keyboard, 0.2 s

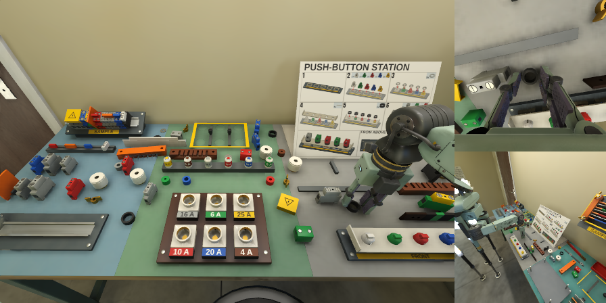R 337 456 291, 0 100 0, 98 0 -21, 37. Base. Camera 483, 0 69 73, 100 0 0

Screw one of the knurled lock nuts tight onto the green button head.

> f2 x14
